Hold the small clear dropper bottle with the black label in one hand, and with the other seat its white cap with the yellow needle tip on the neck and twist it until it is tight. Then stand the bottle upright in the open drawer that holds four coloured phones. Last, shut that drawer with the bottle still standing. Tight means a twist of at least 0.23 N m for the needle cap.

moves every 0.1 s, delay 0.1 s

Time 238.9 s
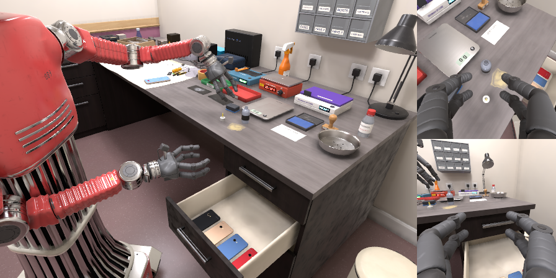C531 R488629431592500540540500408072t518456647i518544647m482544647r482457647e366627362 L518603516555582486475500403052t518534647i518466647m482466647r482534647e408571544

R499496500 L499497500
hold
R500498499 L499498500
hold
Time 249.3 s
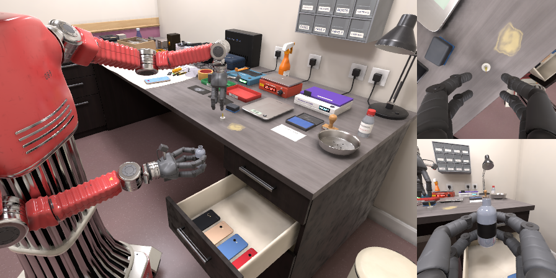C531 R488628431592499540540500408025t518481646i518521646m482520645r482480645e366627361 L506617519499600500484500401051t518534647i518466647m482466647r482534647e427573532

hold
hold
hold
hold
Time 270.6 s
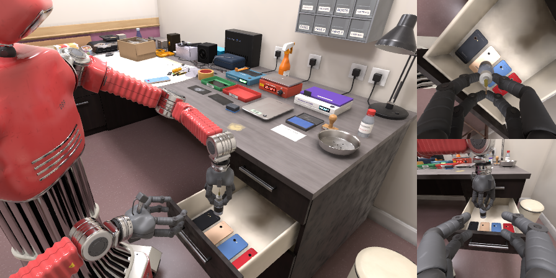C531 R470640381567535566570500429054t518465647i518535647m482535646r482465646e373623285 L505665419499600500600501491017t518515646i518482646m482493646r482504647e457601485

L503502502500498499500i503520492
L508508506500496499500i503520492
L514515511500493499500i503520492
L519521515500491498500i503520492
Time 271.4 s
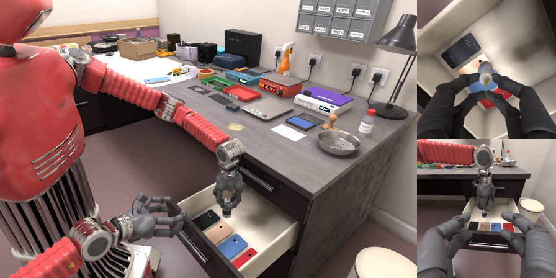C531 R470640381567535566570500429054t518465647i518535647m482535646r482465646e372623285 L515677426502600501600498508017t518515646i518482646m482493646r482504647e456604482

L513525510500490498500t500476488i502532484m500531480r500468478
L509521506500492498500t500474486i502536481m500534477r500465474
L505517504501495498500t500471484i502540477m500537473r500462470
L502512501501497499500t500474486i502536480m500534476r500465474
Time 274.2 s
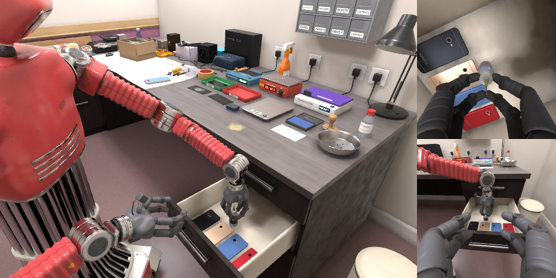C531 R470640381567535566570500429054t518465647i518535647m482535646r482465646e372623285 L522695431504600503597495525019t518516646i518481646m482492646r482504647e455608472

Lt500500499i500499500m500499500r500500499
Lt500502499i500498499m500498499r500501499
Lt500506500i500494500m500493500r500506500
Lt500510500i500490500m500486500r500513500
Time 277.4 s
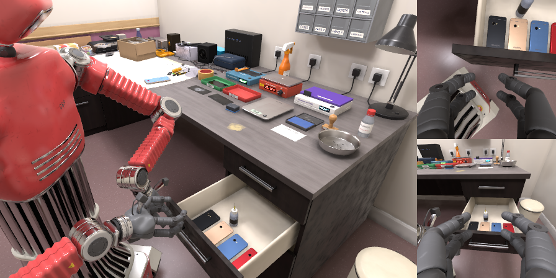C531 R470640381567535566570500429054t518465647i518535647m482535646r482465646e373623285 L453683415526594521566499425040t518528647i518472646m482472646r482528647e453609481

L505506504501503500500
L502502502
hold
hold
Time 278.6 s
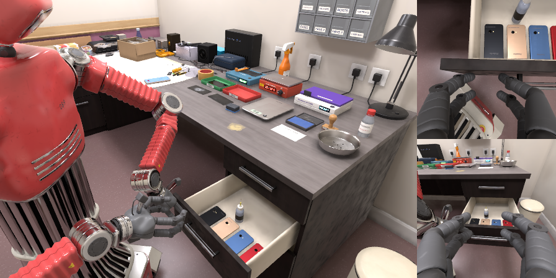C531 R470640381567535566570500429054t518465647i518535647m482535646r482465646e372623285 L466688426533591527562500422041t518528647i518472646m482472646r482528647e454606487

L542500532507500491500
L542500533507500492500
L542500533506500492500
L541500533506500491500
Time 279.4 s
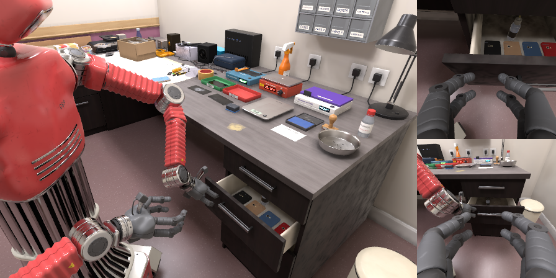C531 R470640381567535566570500429054t518465647i518535647m482535646r482465646e372623285 L498689451552575541562500422041t518528647i518471646m482472646r482528647e455600494

L528500522504500494500
L524499519504500495500
L519499516503501496500t500501501
L515499512502501497500i500501500
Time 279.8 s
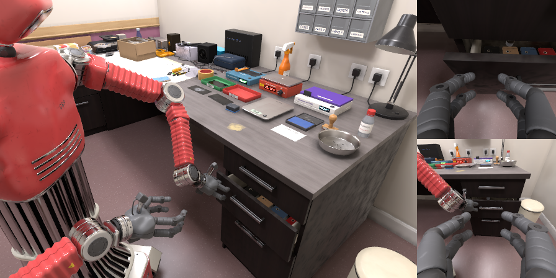C531 R470640381567535566570500429054t518465647i518535647m482535646r482465646e372623285 L510689460557568546563500422039t518527646i518472647m482472646r482528647e455599495

L511500509502500498500
L508499506501500498500i500501499
Li500500499
hold
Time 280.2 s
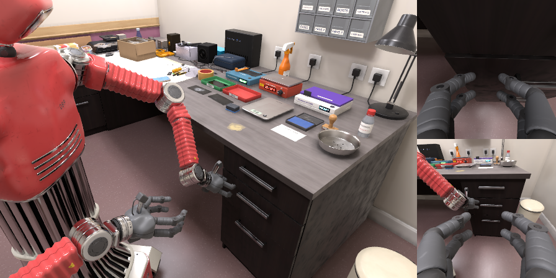C531 R470640381567535566570500429054t518465647i518535647m482535646r482465646e372623285 L515690464560565547562500422039t518528647i518473647m482472646r482528647e455599495

L499499500i500499500
hold
L498499499t500501500i500498500m500498500r500502500
L492496495t500505500i500495500m500495500r500505500
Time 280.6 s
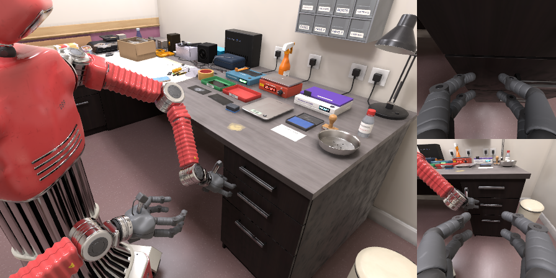C531 R470640381567535566570500429054t518465647i518535647m482535646r482465646e373623285 L515690465560564547562499422040t518528647i518473646m482472646r482528647e455599495

L486494489t500508500i500491500m500492500r500508500
L478491483t500510500i500489500m500490500r500510500
L473490479t500511500i500488500m500489500r500511500
L470488476t500509500i500490500m500490500r500510500
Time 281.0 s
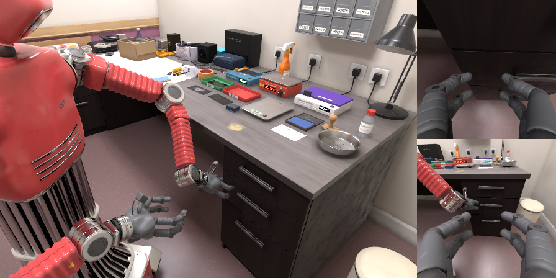C531 R470640381567535566570500429054t518465647i518535647m482535646r482465646e373623285 L510688461560565547562499422055t518536647i518465646m482465646r482535647e455599495

L471488477m500493500r500507500
L474490480
L478492484
L484493488
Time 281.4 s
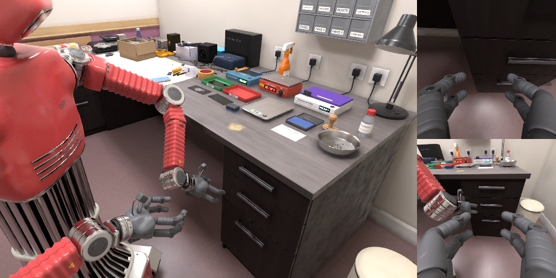C531 R470640381567535566570500429054t518465647i518535647m482535646r482465646e373623285 L499684452560565547562499422073t518545647i518455646m482455646r482545647e455600492

L488494491
L494497495
hold
hold
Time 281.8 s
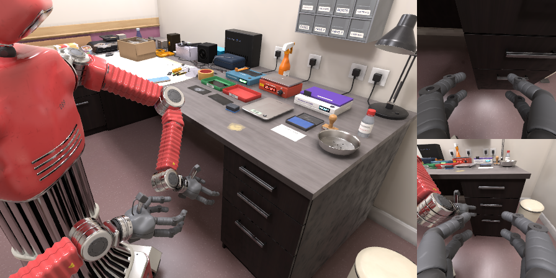C531 R470640381567535566570500429054t518465647i518535647m482535646r482465646e372623285 L494682448560565547562499422074t518545647i518455646m482455646r482545647e455601490

hold
L499498500
hold
hold
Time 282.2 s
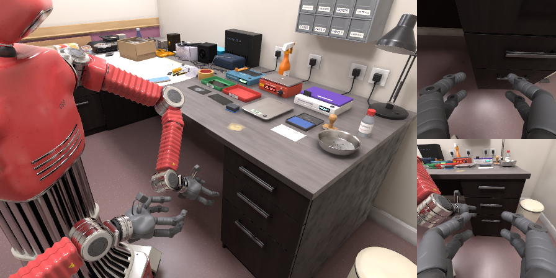C531 R470640381567535566570500429054t518465647i518535647m482535646r482465646e372623285 L494682448560565547562499422074t518545647i518455646m482455646r482545647e455602490

hold
hold
hold
hold
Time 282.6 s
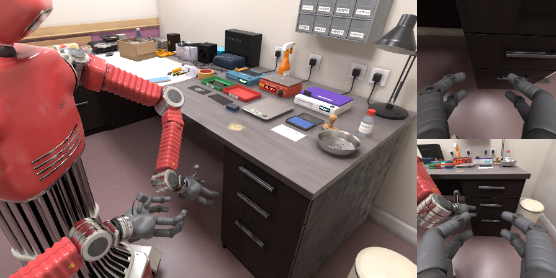C531 R470640381567535566570500429054t518465647i518535647m482535646r482465646e372623285 L494682448560565547562499422074t518545647i518455646m482455646r482545647e455602490

done
